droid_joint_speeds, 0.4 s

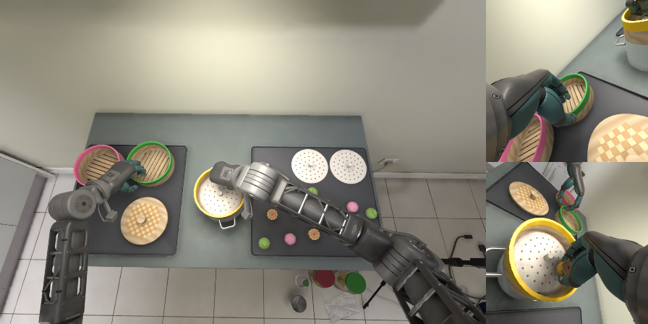R joints 27 22 -62 107 27 -61 -7, 423 50 118, 19 -8 -98, 36 93 0, 27, tips 16 25 124, 24 67 126, 6 67 126, -10 42 56. L joints -19 19 14 112 45 -56 -32, 436 346 86, 13 -5 -99, -93 35 -14, 34, tips 15 -22 124, 21 -71 125, 4 -71 125, -12 -72 122. Torso joints 479. Base. Head 0 69. Camera 216 0 817, 36 0 -93, 0 -100 0

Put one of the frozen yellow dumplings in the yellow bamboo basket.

[-0.02, 0.00, -0.01, -0.04, -0.02, 0.05, -0.01, 0.87, 0.000, 0.000, 0.000, 0.000, 0.000, 0.000, 0.000, 0.000, 0.000, 0.000, 0.000, 0.000, 0.00, 0.00, 0.00, 0.00, 0.00, 0.00, 0.00, 0.65, 0.000, 0.000, 0.000, 0.000, 0.000, 0.000, 0.000, 0.000, 0.000, 0.000, 0.000, 0.000, 0.000, 0.000, 0.000, 0.000, 0.00, 0.00]
